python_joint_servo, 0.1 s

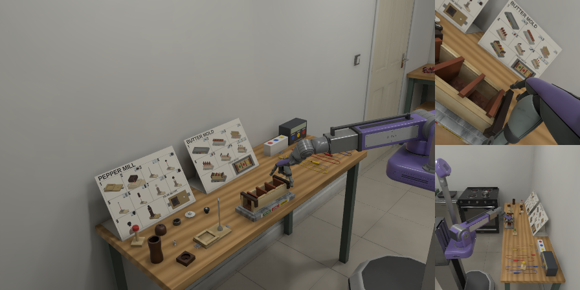R joints -52 86 111 -35 -68 67, 532 465 955, 2 0 -100, 99 -12 2, 71, tips 23 -14 121, 23 115 114, 6 30 89, -8 31 78, -18 32 71. Torso joints 699. Base. Camera -353 1833 1865, 63 -66 -40, -74 -67 -5
arm.servo_j([-0.902, 1.495, 0.111, -0.607, -1.179, 1.172])
arm.gripper.move(0.071)
arm.move_thumb(0.023, -0.014, 0.121)
arm.move_index(0.023, 0.115, 0.114)
arm.move_middle(0.006, 0.030, 0.089)
arm.move_ring(-0.008, 0.031, 0.078)
arm.move_little(-0.018, 0.032, 0.071)
torso.move(0.699)
base.move(0.000, 0.000, 0.000)

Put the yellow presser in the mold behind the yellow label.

arm.servo_j([-0.901, 1.516, 0.110, -0.601, -1.196, 1.158])
arm.move_ring(-0.008, 0.031, 0.077)
